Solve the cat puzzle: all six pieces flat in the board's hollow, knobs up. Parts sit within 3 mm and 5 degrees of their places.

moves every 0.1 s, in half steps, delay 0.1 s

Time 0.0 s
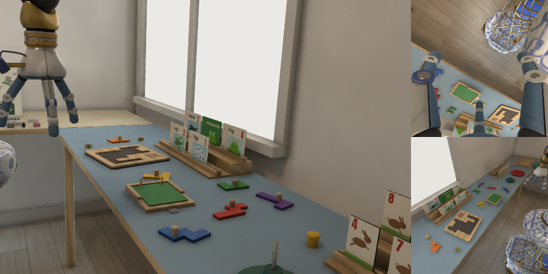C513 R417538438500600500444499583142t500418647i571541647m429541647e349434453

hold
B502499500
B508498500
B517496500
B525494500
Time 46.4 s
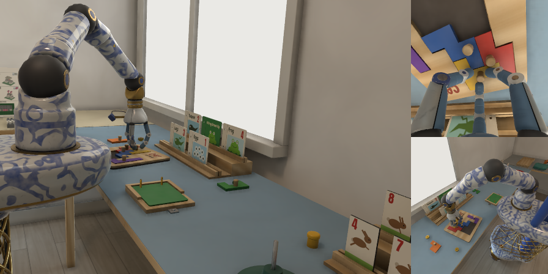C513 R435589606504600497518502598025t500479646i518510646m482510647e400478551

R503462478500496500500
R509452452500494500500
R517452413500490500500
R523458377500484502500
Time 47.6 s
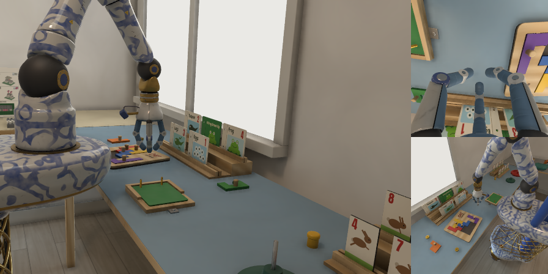C513 R458575544502600500486500599026t500479646i518510646m482510647e417446518

R603498426498482500500
R612500436498482502500
R619500447498482502500
R629502458498482500500
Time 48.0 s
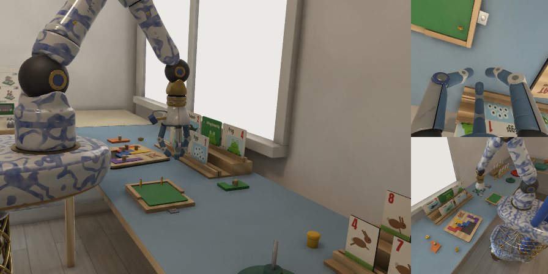C513 R482575530500600500472500596026t500479646i518510646m482510647e431448513

R636508466498482498500
R640516472500482500500
R632526478500482500500e586570499
R617534483500484498500
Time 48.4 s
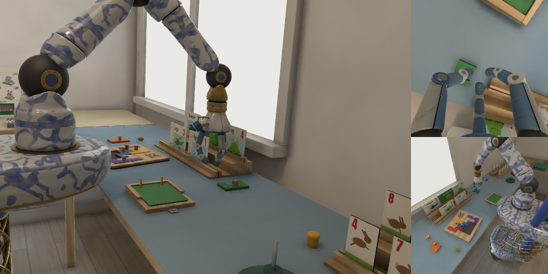C513 R512578523499600500459500591026t500479646i518510646m482510647e450458511

R577532493500490498500
R540526498500496498500
R514514501
R502508502
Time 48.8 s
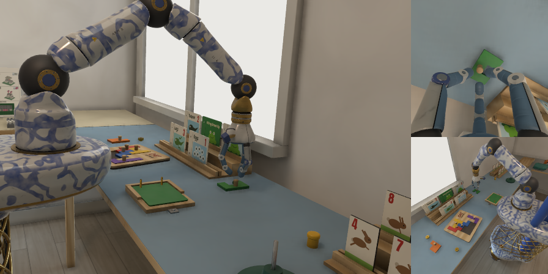C513 R526584521499600500453500588026t500479646i518510646m482510647e463471511

hold
hold
hold
hold
R498510500
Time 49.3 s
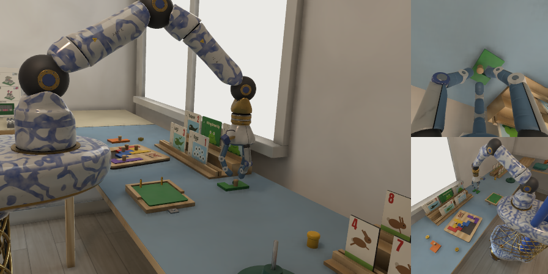C513 R526585521500600500453500588026t500479646i518510646m482510647e463472511

R498522500
R498528500
R498526500
R498516500
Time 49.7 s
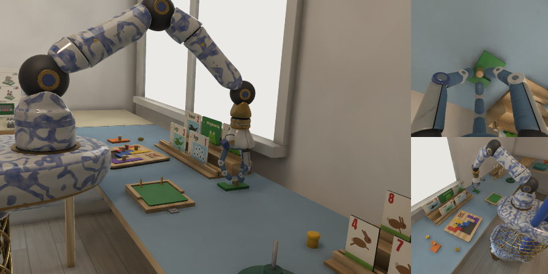C513 R526589521500600500453500588026t500479646i518510646m482510647e465474512

R500506500
R500502500
hold
hold
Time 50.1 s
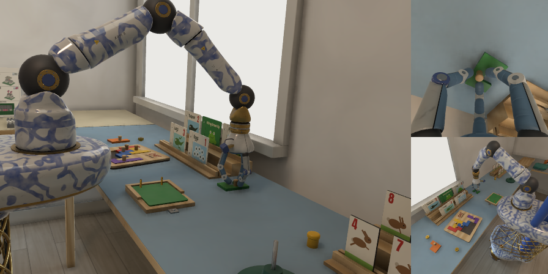C513 R526591521500600500453500588026t500479646i518510646m482510647e466475512

hold
hold
R498500500
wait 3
Rt500504500i497498500m505498500
hold
Rt500504501i497498501m505497500
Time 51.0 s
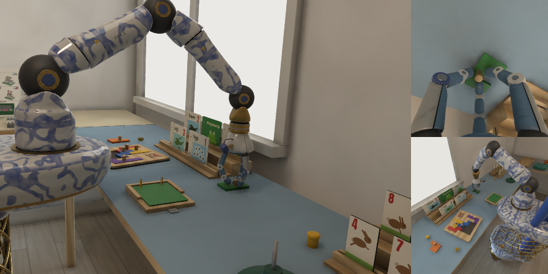C513 R526591521500600500453500588024t500480646i518510646m483510647e465475512

Rt500504500i496498500m505497499
Rt500505500i496498500m505497500
Rt500506500i495497500m504497500
Rt500501500i499500500m501499500
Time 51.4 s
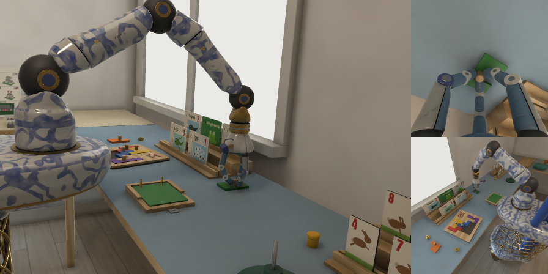C513 R526591521500600500453500588013t500485647i514508647m489507647e465475512

Rt500505497i493496496m507496495
Rt500509494i487492491m513493491
Rt500512493i484491489m516491489
R500494500i485492491m515492491
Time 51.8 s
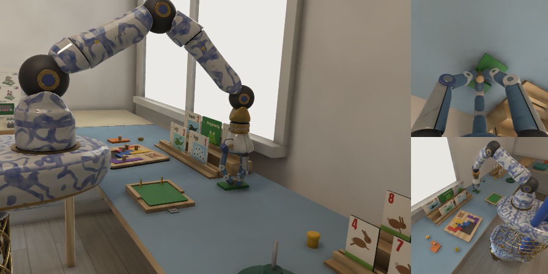C513 R526591521500600500453500588009t500487646i512507646m490505646e465475512

R500484500
R488468499500506500500
R468454500500516500500
R438446502500532500500
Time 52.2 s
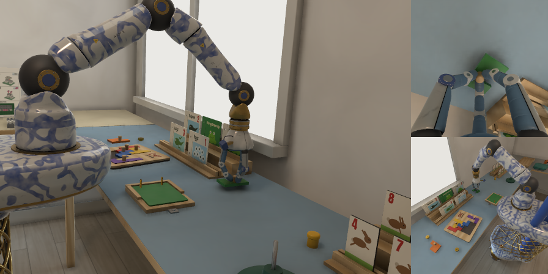C513 R525587521500600500455500589008t500488646i512507645m491505645e464472512

R404444502500550500500e419426513
R378452505500564500500e403426514
R367464508500570500500e401434510
R369478512502572502500e405448508
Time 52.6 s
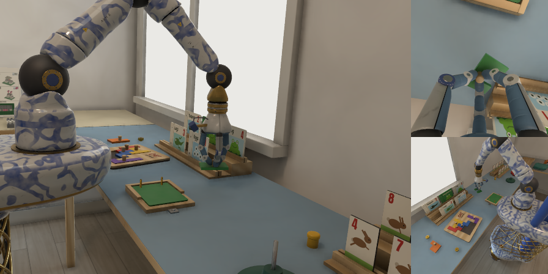C513 R505576522501600500488500599008t500488646i512507645m491505645e447457513

R371490518502572502500e413460509
R374498527500572502500e417470507
R380500533500572502500e421478507
R385500541500574502500e421484509
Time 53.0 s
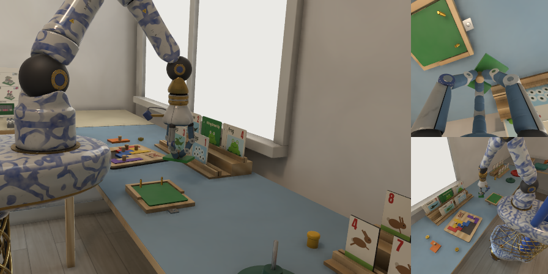C513 R477573525501600500542499591008t500488646i512507645m491505645e427447514

R391500550502572502500e423490511
R396500558502572502500
R404500566502572502500
R409500577502572502500
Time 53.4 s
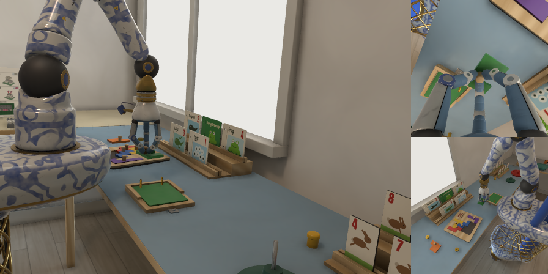C513 R452573535501600500584499555008t500488646i512507645m491505645e409444516

R415500585502572502500
R418498593502572502500
R424498602502570502500e416538537
R430502608502570500500m515494491
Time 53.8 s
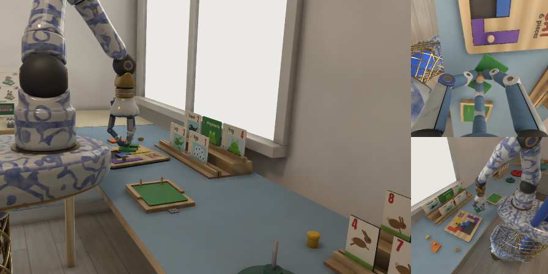C513 R433573553500600500600500503008t500488646i512507645m491505645e391448522

R433508616502572500500
R437520618504572502500
R441532617504568502500
R452540599502556500500
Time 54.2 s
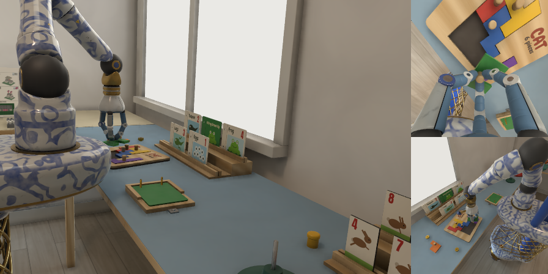C513 R417575577500600500587499450008t500488645i512507646m491506645e374461532

R466540572502540500500
R481536543504524502500e486546527
R495528518504510502500e495528516
R502518504502502500500e502512508
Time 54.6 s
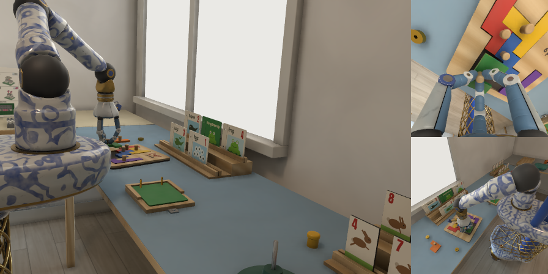C513 R409584593500600500566500425008t500488645i512507646m491506645e367475540

R502508500e504502504
R502504500
hold
hold
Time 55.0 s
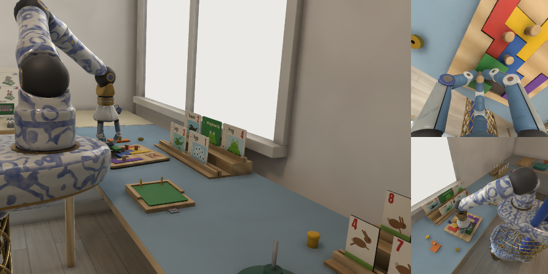C513 R409586594500600500566500424008t500488645i512507646m491506645e368477542

hold
R500502498
R500506496500498500500
R500508494
R500508494500498500500
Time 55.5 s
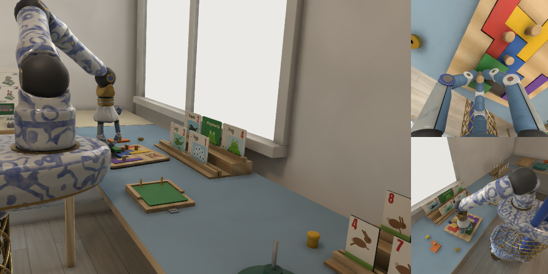C513 R409587594500600501566500425008t500488645i512507646m491506645e368477542

R500508496
R500510500
R500510500
R500508500
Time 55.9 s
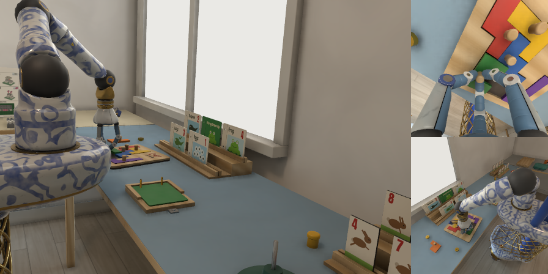C513 R409589593500600501567500426008t500488645i512507646m491506645e368478542

R500508500
R500506500
hold
hold
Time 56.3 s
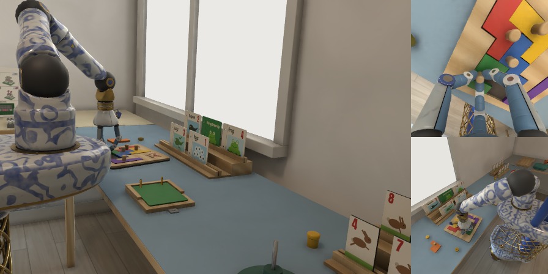C513 R409591593500600501567500426009t500488646i512507646m491506645e368478543

R500502500t500505498i492495496m508497496
R500500500t500500501i499500500m501500500
R500498500t500499500i501500500m499500500
R500498498t500499500i501501500m499501500
R500496500t500498499i501501499m499501499
R500496500t500498499i502501499m498501499
Rt500494500i505503500m494504500
Rm494503501
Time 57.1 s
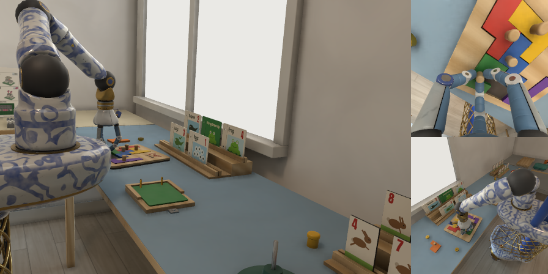C513 R409590593500600501567500426014t500485645i514508646m489507645e368478542

R500498500t500496501m495503501
R500494500m497501501
R500484500i500500501
R502474502t500499500
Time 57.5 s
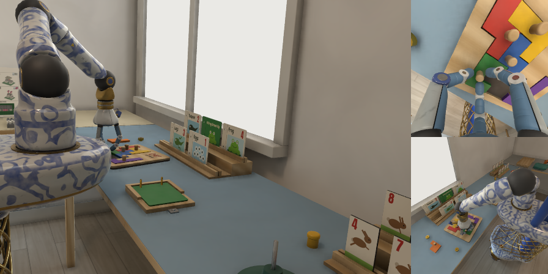C513 R409589593500600501567500426025t500479646i519511646m483510646e368477542

R511458519
R520444541498502500500
R534440572
R545442593500502500500e544534539
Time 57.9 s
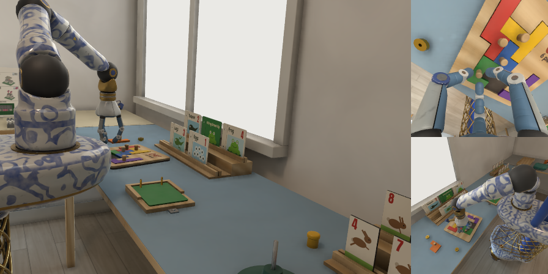C513 R411580598500600500566500425026t500479646i519511647m482510646e370475542

R545458591
R538474576500502500500
R523488547
R509496521
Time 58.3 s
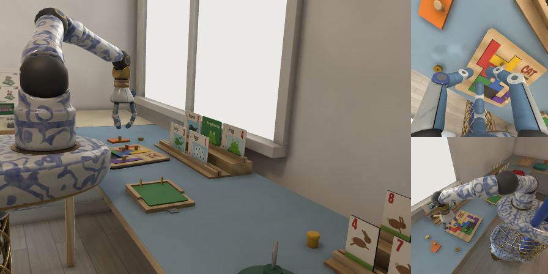C513 R420571617500600499565499424026t500478646i518511647m482510646e380484550

hold
hold
hold
hold
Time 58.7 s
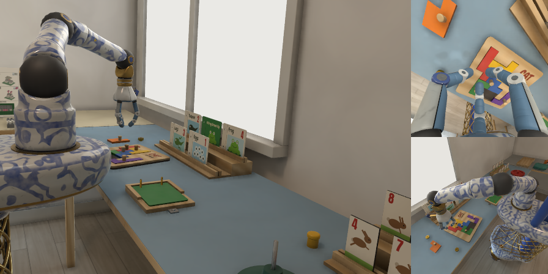C513 R421570619500600499565500424026t500478646i518511647m482510646e383485552

hold
B500503500
B501510500
B501520500
B502529500
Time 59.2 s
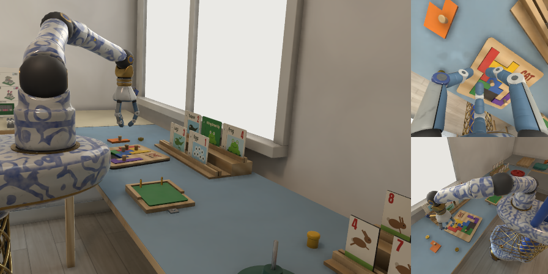C513 R420570621500600500565500424026t500478646i518511647m482510646e382485553

B502536500
B503539501
B503539501
B502535500
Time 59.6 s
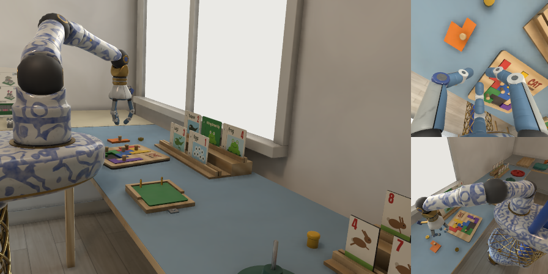C513 R412570634500600500565500424026t500478646i518511647m482510646e374485566

B501529500
B501521500
B501511500
hold
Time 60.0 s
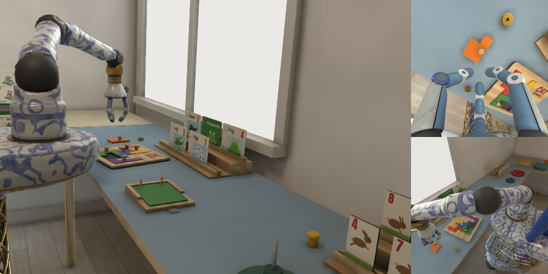C513 R405570645500600500565499424026t500478646i518511647m482510646e367485577

hold
hold
hold
R502510502
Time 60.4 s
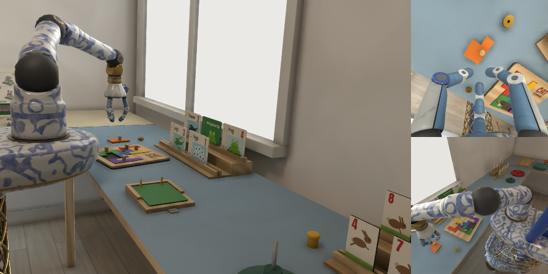C513 R405570646500600500565500424026t500478646i518511647m482510646e367485578

R504520506
R509532515
R513540521500502500500
R515542525
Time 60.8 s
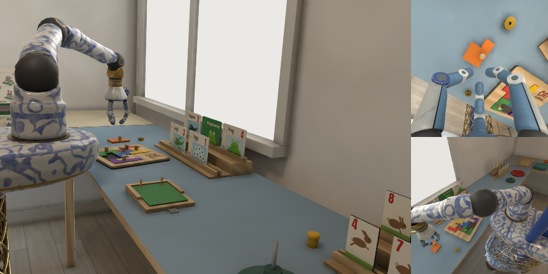C513 R406575648500600499565499424026t500478646i518511647m482510646e369488580

R513538523
R509530515
R504522506
R502512502
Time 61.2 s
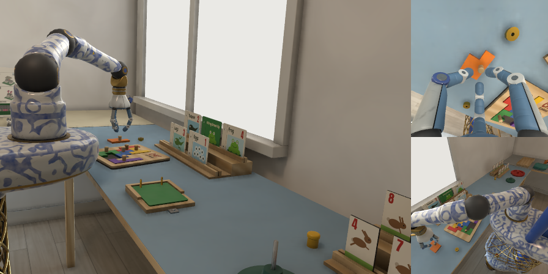C513 R409583652500600499564499424026t500478646i518511647m482510646e373496583

R500504500502500500500
hold
hold
hold
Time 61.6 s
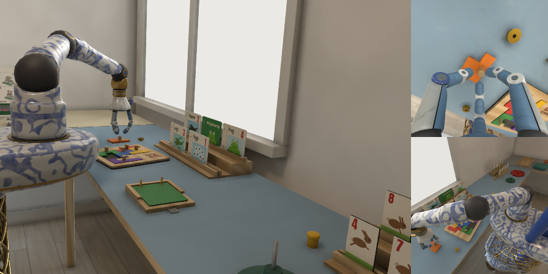C513 R409585653500600500564500424026t500478646i518511647m482510646e374497584

R500512496
R501522490
R500526492
R500524496
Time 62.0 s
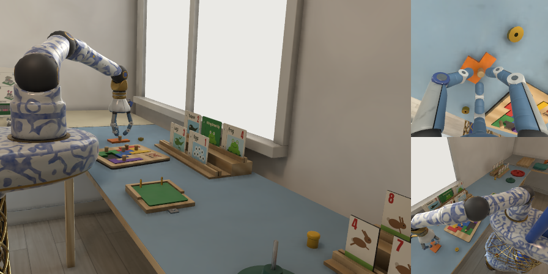C513 R409587651500600500564500423026t500478646i518511647m482510646e373497584

R500518498
R500508498
hold
hold
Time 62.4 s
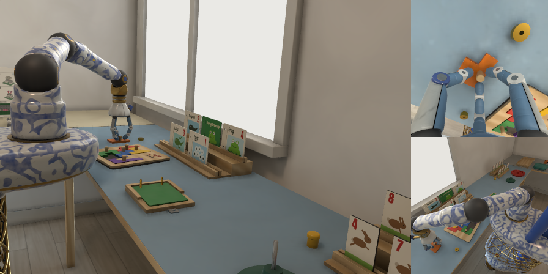C513 R409591651500600500564500424026t500478646i518511647m482510646e373499584

Rt500502500i497498500m502499500
Rt500504500i495497500m504498500
Rt500504500
Rt500504500i495497499m504498500
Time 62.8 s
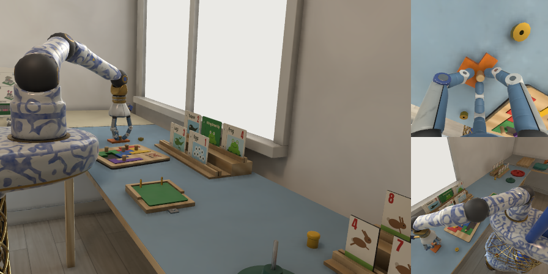C513 R409591651500600500564500424019t500482646i515509647m485509647e373499584

Rt500504500i495497499m504498500
Rt500504500i495497500m504497500
Rt500502500i500499500m504497500
Rt500503498i496498497m504497497
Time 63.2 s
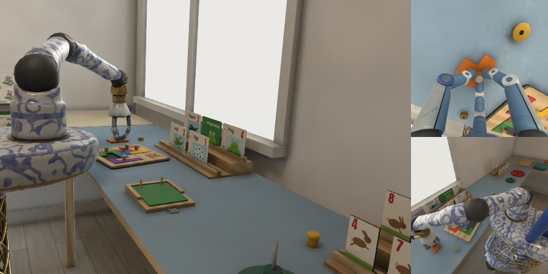C513 R409591651500600500564500424013t500485647i512507647m487507647e373499584

Rt500508496i490494494m510494494
Rt500509495i488493493m511494493
R500498500t500508496
R500488500m509495495
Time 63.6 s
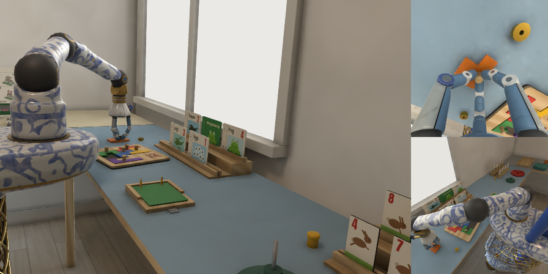C513 R409591651500600500564500424009t500486646i510506646m489506646e373499584

R500476496500498500500
R503462482500490500500
R506450464500476500500e479450481
R508444434500456500500
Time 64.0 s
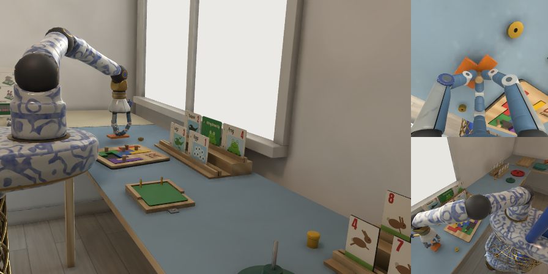C513 R410585648500600500569500427009t500486646i510506646m489506646e372495583

R509446408498438500500t500509496i489493493m511494494
R512458395498428500500t500510495i487492492m512493493
R512474391496426500500t500511494i486491491m514492491
R513488389496424498500
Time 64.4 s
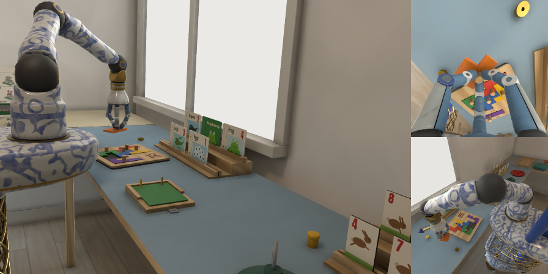C513 R412575628500600501594501467009t500486646i510506645m489506646e368475573

R513498389496424498500m514493492
R513506387496424500500t500511495m513493492e525440451
R513512389496424500500e533448454
R512524393498426500500e544456461
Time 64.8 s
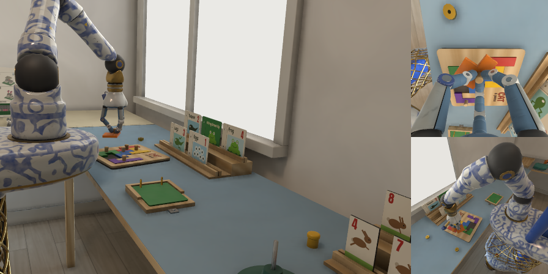C513 R415575603500600501597500524008t500487646i510506645m490506645e372459561

R512536399498432500500e550470473
R511540422498448500500
R505538448498466500500
R504530474498482500500
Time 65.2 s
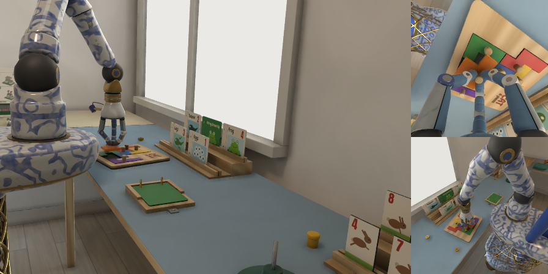C513 R417583584500600501577499564008t500487646i510506645m490506645e383452555

R500522492
R500514498
R502506500
hold
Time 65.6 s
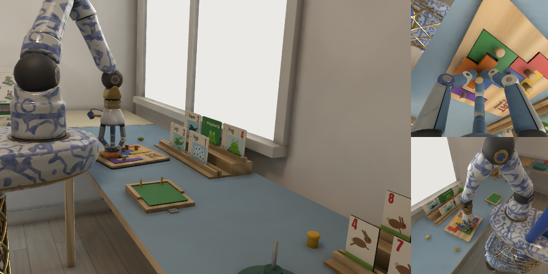C513 R418587582500600500573500568008t500487646i510506645m490506645e387453557

hold
hold
R500500502498496502500
R502500506496492506500
R504502506498492506500
